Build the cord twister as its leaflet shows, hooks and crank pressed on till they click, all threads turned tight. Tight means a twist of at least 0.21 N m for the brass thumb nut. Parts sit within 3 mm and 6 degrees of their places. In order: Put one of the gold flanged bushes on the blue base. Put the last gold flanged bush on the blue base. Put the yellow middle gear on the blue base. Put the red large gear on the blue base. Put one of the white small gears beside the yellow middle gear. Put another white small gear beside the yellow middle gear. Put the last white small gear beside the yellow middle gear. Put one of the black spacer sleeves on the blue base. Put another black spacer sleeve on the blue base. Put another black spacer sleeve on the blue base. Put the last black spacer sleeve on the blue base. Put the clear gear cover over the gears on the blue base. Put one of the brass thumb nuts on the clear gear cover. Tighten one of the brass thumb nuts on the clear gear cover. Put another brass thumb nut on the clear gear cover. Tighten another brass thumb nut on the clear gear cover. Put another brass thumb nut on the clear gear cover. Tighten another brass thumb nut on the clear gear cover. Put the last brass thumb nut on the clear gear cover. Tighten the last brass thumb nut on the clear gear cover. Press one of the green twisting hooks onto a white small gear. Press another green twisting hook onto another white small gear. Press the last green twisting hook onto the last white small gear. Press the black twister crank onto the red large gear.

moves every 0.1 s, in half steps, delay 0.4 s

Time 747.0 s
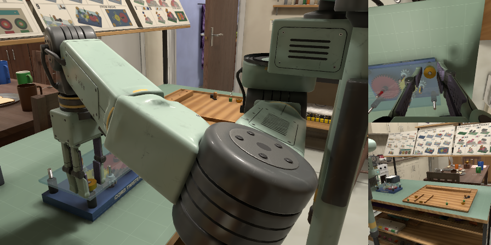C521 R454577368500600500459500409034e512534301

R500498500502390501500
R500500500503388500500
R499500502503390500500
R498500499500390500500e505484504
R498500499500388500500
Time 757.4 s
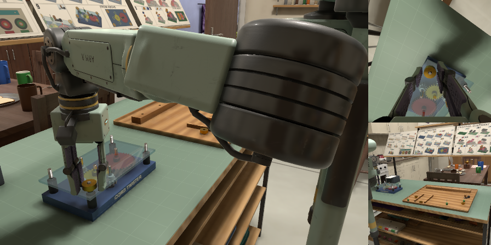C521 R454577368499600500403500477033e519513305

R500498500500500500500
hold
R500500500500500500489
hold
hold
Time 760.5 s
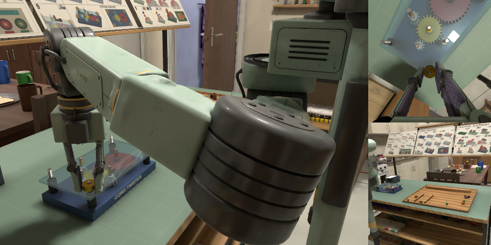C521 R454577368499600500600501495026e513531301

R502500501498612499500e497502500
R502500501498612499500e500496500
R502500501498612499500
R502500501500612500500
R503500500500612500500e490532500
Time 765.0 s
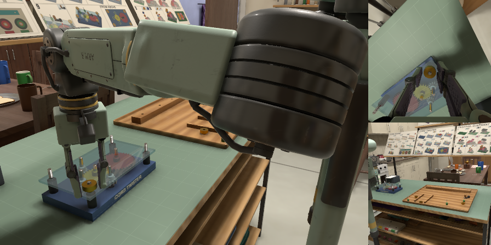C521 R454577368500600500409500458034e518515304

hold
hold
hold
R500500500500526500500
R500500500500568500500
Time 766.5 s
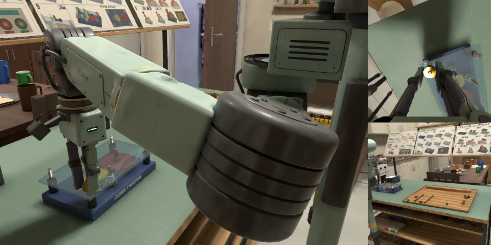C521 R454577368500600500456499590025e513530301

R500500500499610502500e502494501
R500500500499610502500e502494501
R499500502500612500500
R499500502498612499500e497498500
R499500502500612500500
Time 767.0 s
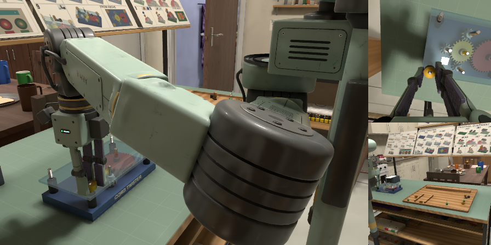C521 R454577368499600500546500589025e513531301

R499500502500612500500e506488499
R500500503500610500500e503492500
R502500501499612502500
R502500501499612502500e500502500
R502500501500612500500e502496501
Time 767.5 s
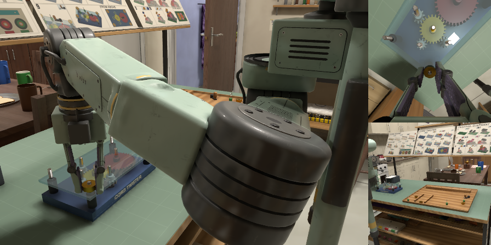C521 R454577368500600500600500505025e513531301

R502500501500614500500e504490501
R502500501500612500500e499500502
R502500501500612500500e500500500
R502500501498612499500e500496500
R502500501498614499500
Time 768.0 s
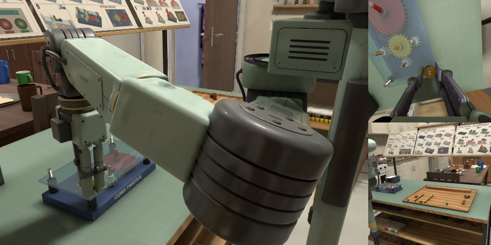C521 R454577368499600500556501417025e513531301

R503500500499614502500e493524500
R503500500500588500510
R501500498500544500508
R500498500
hold
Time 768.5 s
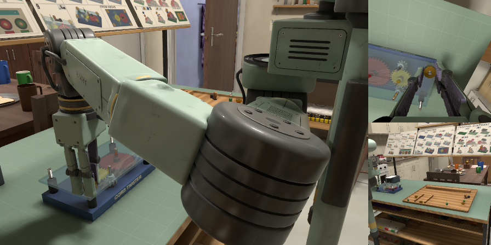C521 R454577368499600500458500409025e512533301

R500500500500476500500
R500500500500434500500
R500500500500404500500
R500500500500396500500
R499500502501392498500
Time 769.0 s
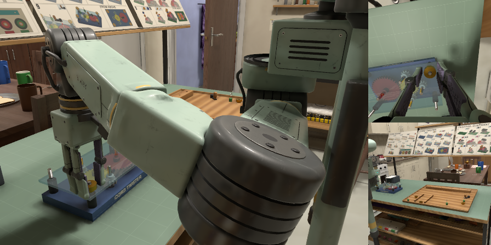C521 R454577368499600500446500416033e512534301

R500500500501394498500
R498500499500394500500e515456507
R498500499502394501500
R500498500502394501500
R500500500500392500500e508480503
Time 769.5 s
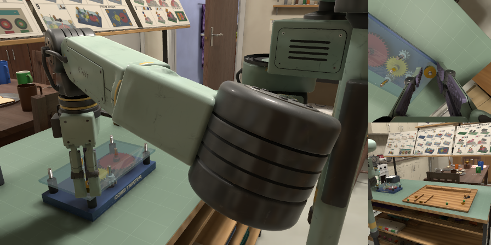C521 R454577368500600500545500411033e515525302

R500500500500394500500e503490502
R500500500502394501500e500508497
R500500500502394501500e501502498
R498500499501396498500e502494501
R498500499501396498500e500500500
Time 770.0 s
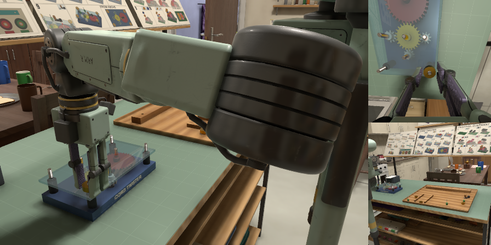C521 R454577368499600500599501488033e517517304

R500500500500394500500e497504500
R502500501500394500500e502502497
R501500498500394500500e501502498
R501500498500396500500e500506497
R500500500500394500500
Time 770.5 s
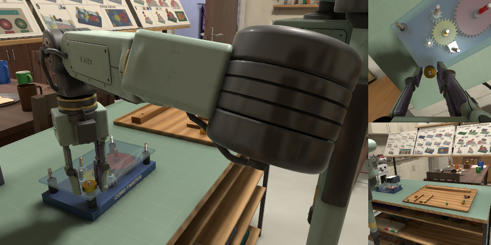C521 R454577368500600500572500569033e517518304

R500500500500392500500e500500500
R500500500500392500500e501502498
R500500500502392501500e498514496
R500500500502394501500
R500500500501418498500
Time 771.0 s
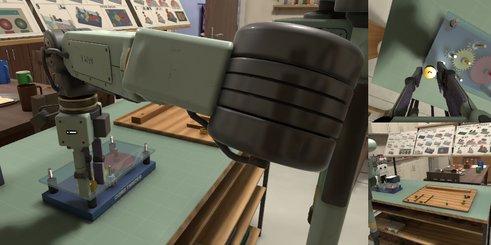C521 R454577368500600500474500596033e518517304

R500500500501460498500
R500500500500490500500
R500500500
hold
R500500500500502500481
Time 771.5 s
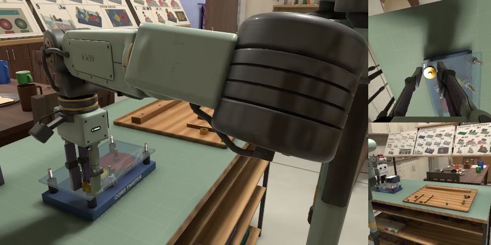C521 R454577368500600500419499559033e518515304

hold
R500500500500500500500
hold
hold
hold
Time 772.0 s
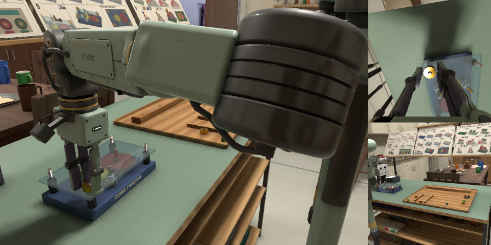C521 R454577368499600500419499559028e518515304

R500500500500524500500
R500500500500566500500e490536490
R500500500500596500500
R500500500500606500500
R500500500500606500500
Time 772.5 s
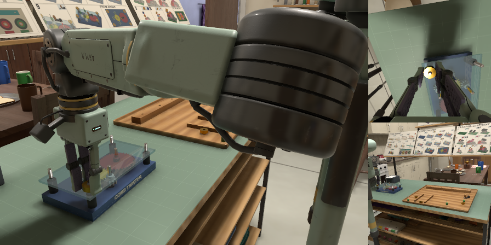C521 R454577368499600500428500569025e518515304

R500500500500608500500
R500500500500608500500
R500500500499606502500
R500500500499608502500e498506499
R500500500500606500500
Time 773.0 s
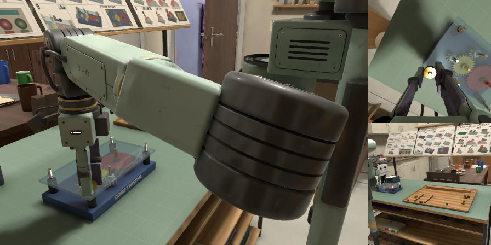C521 R454577368500600500507500600025e514527302

R500500500498608499500e497500500
R500500500497608500500e503492500
R500500500499592502500
R500500500500566500500
R500500500500548500500e503494500
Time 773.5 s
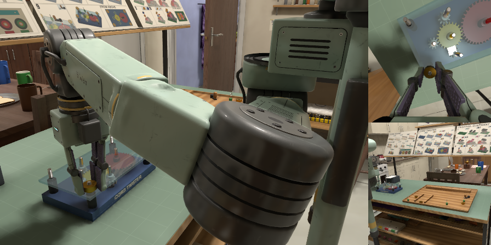C521 R454577368500600501587500549025e513532301

R500500500499542502500e509474502
R500500500499540502500
R500500500500538500500
R500500500500538500500
R500500500500538500500
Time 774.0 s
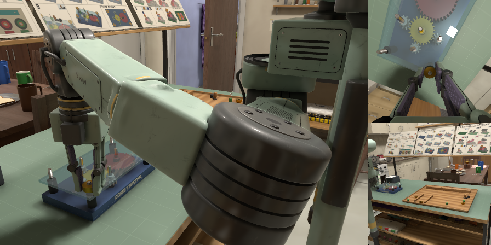C521 R454578368500600500599500490025e513530301

R500500500500540500500
R500500500500540500500e499500502
R500500500500540500500e509476502
R500500500499540502500
R500500500499534502500e502494501
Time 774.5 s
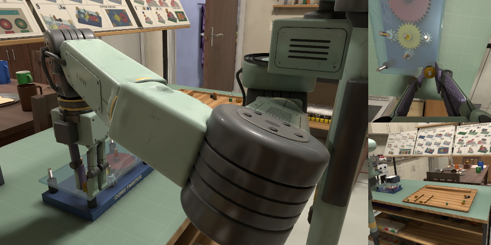C521 R454578368500600500589501455025e512533301

R500500500500526500500
R500500500500518500500
R500498500500514500500
R500498500500514500500
R500498500500516500500
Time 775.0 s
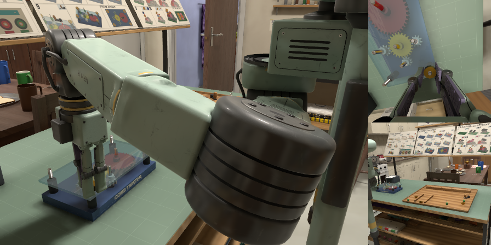C521 R454578368499600500571501430025e513530301

R500498500500516500500
R500498500500514500500
R500498500500514500500
R500498500500516500500
R500498500500516500500
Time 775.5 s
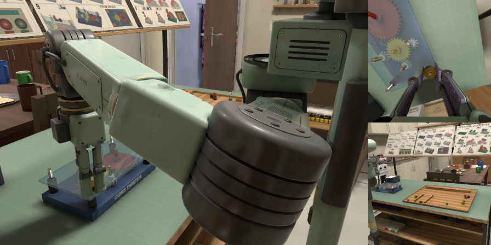C521 R454578369500600500561500421025e513532301

R500498500499514502500
R498498499499520502500e506488499
R498498499500532500500e513470500
R498498499500538500500
R498498499499540502500
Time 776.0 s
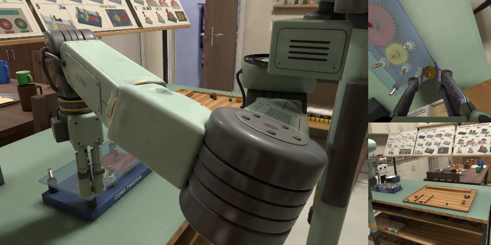C521 R454578369500600500552500415025e512533301

R497498500500536503500
R500500500500488500500
hold
hold
hold
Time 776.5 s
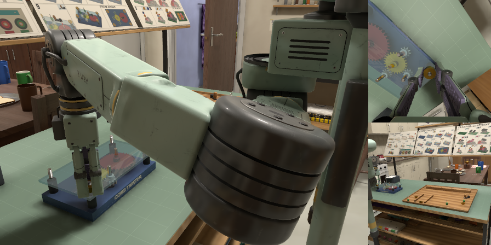C521 R454578368500600500525500403025e513531301

hold
R500500500500508500500
R500500500500518500500
R500500500500516500500
hold
hold
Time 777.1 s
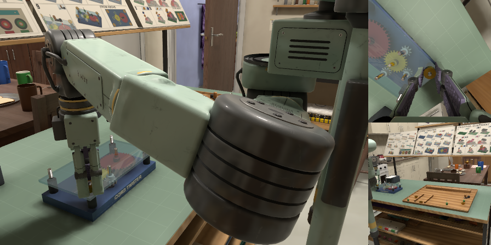C521 R454578369500600500533500406025e513530301

R500500500500502500511
hold
hold
hold
R500496500
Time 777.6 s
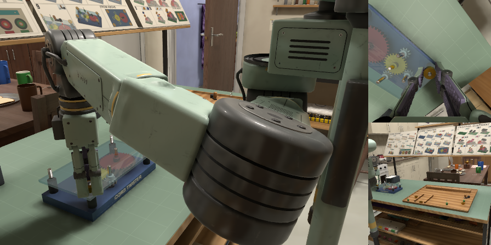C521 R454578368500600500527500404026e513531301

R500476500500498500500
R502454504500496500508
R513452523500492500500
R529462545500490500500
R542482567500488500500
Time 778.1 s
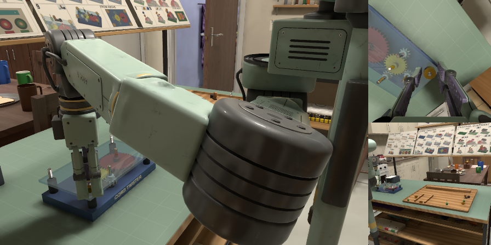C521 R454577368500600500526500404036e513530301

R549496583501486498500e472462524
R555504593501484498500e464458530
R555506593501484498500e459456537
R555506593501484498500e453462542
R553504591501484498500e433486547
